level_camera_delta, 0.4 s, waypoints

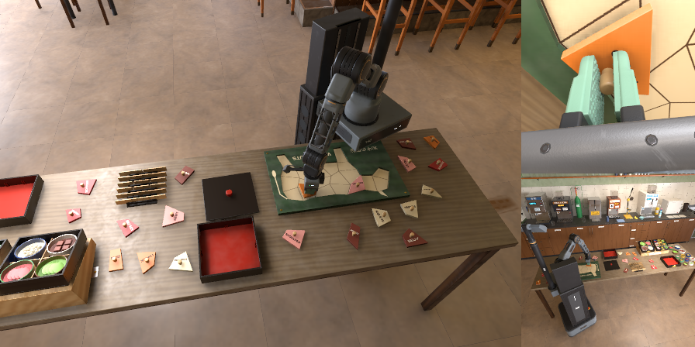R 195 1113 839, 0 100 0, 10 0 99, 12. Base. Camera 1148, 0 77 64, 100 0 0

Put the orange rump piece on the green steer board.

R498508497500498500488 B500500500
